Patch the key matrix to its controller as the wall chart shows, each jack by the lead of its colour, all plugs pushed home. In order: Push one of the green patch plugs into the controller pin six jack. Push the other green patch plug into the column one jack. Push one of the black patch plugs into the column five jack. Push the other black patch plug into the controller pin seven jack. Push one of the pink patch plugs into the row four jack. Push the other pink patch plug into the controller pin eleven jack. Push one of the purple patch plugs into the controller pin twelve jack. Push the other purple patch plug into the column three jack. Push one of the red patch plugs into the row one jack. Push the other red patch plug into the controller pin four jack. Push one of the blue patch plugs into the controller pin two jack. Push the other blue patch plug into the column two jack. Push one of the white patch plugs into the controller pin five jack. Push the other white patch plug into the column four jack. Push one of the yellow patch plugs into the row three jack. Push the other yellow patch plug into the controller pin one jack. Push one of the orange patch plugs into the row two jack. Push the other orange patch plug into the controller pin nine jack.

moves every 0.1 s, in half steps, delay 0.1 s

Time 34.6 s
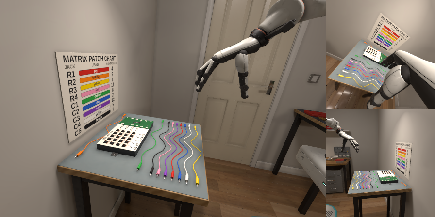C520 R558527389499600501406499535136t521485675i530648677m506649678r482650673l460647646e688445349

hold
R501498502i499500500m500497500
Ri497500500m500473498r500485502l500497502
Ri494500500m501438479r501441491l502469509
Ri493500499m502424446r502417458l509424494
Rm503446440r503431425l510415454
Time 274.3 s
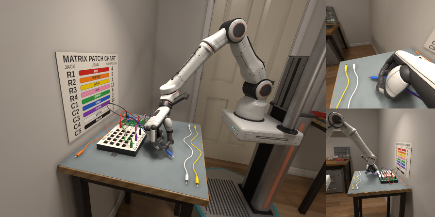C520 R512596386533587463425500434000t523558653i526574657m510564589r486560580l469559572e581467449

hold
R501496502t502504501i501496500m500499503r500500502l501499502
R501494502t499486516i497515514m500497506r500498506l502496504
R501490502t496468521i495535519m499499513r500497511l501497510
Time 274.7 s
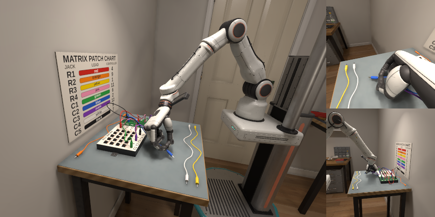C520 R512595386533587463425500434000t524556658i526576662m510562592r486560582l470557574e581467449

R503488501t499464518m499499512r500498507l501497507
R503490501t499476508i498523506m499501509l500499503
R501492502m500500504r500500503l500500503
R501492502i500504501
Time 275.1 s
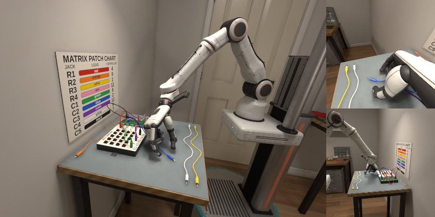C520 R512594385533587463425500434044t521521677i521612677m509562605r486558590l470555581e582466449

Rt500499500m500500501r500500503
R503494501r500499502l501500502
hold
hold
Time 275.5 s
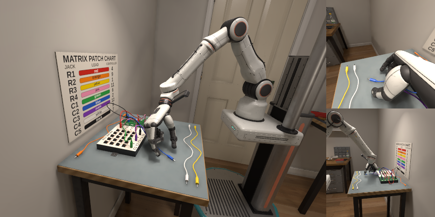C520 R512593385533587463425500434046t521520677i521613678m509562605r486557593l470555584e583466449

hold
hold
hold
hold
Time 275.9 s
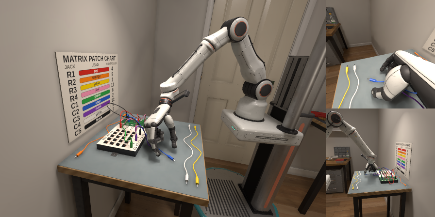C520 R512593385533587463425500434046t521520677i521613678m509562605r486557594l470555585e583466449

hold
R500482509500498504500
R499464519503496510500
R498436533507494517500
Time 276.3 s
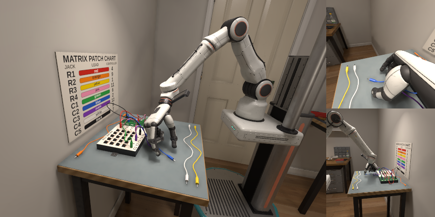C520 R511589387531588464426498433046t521520677i521613678m509562606r486557594l470555585e585464450

R499418544509490520500
R498404554512486525500
R496406559516486528500
R495406565517486530500
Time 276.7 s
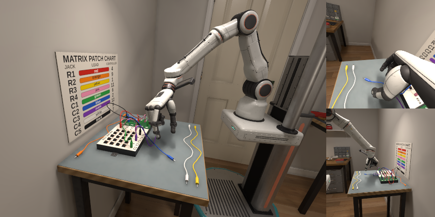C520 R510573397518594472432492428046t521520677i521613678m509562606r486557594l470555585e601453455

R497412568518484531500
R498416574519482533500
R497422577521482534500
R496430583523482537500
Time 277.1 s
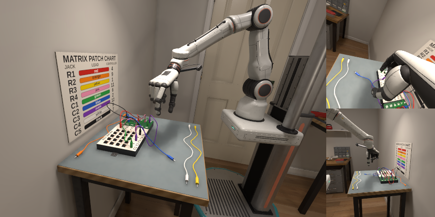C520 R508555413495599486443486419046t521520677i521613678m509562606r486557594l470555585e618447459

R496440587526480538500
R497456593525480536500
R496472599528480537500
R494494604528482537500
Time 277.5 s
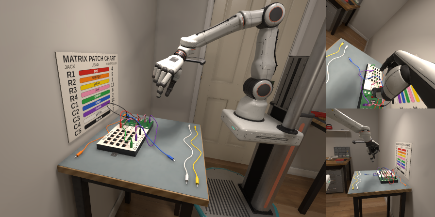C520 R505543433467594501460487409046t521520677i521613678m509562606r486557594l470555585e631445461

R492512605527482535500
R493534598524482530500
R494550588521484525500
R496560566517488518500
